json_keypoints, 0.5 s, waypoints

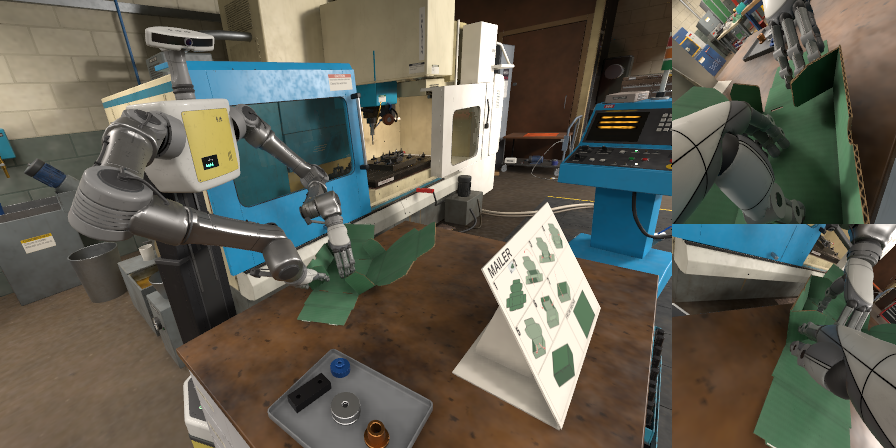R 493 -214 870, -1 0 -100, -4 100 0, 39, tips 30 105 101, 28 155 105, 5 166 111, -20 156 105. L 529 13 869, 8 3 -100, -53 85 -2, 64, tips 12 -10 134, 25 -92 135, 6 -89 135, -11 -92 131. Base. Camera 867 -887 1404, -33 87 -36, 94 32 -9
{"right": {"points": [493.8, -214.7, 990.2, 494.3, -243.9, 870.1, 492.0, -184.7, 870.3], "thumb": [30.5, 104.8, 100.9], "index": [28.5, 154.8, 105.2], "middle": [4.8, 165.7, 110.5], "ring": [-19.5, 156.4, 104.9]}, "left": {"points": [519.4, 8.8, 988.1, 506.7, 48.1, 867.9, 551.1, -22.9, 869.2], "thumb": [12.0, -10.3, 133.9], "index": [25.0, -91.7, 135.2], "middle": [6.4, -88.8, 135.3], "ring": [-11.1, -91.8, 131.2]}, "base": [0.0, 0.0, 0.000]}

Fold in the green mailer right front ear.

{"right": {"points": [485.8, -181.9, 989.4, 486.7, -211.0, 869.3, 484.5, -151.8, 869.5], "thumb": [30.8, 104.4, 100.7], "index": [28.7, 155.2, 104.6], "middle": [5.0, 165.6, 110.7], "ring": [-19.0, 156.5, 105.3]}, "left": {"points": [518.5, 9.0, 978.6, 509.3, 44.0, 859.1, 546.4, -14.6, 859.2], "thumb": [12.0, -13.5, 133.8], "index": [25.1, -89.9, 135.1], "middle": [6.3, -90.8, 135.3], "ring": [-11.2, -91.7, 131.2]}, "base": [-0.1, -0.6, 0.001]}
